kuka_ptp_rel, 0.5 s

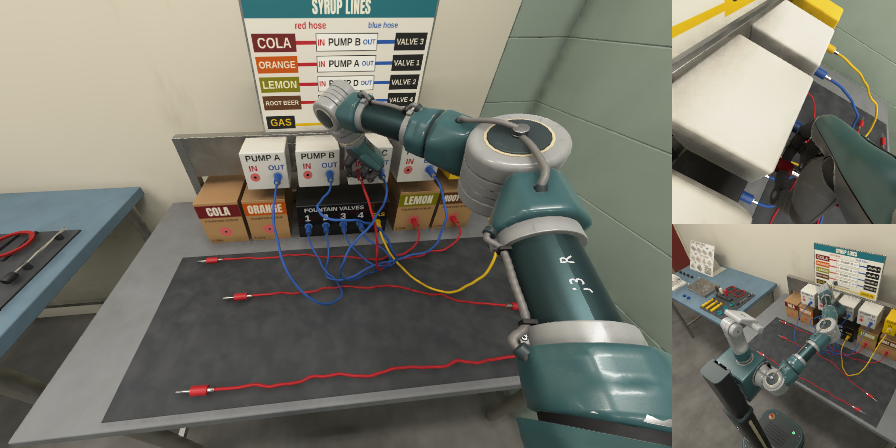R joints 106 16 -106 56 81 -97 130, 706 -134 224, 21 17 -96, 1 -98 -17, 3, tips 18 34 106, 18 59 109, 7 45 63, -10 43 56, -22 42 51. Torso joints 600. Base. Head -6 41. Camera 137 -10 568, 75 -8 -66, -10 -99 0

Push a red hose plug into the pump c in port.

GRIP(8.0)
SET_thumb({thumb_x -1.2, thumb_y -24.4, thumb_z 13.2})
SET_index({index_x -4.8, index_y 22.7, index_z 14.1})
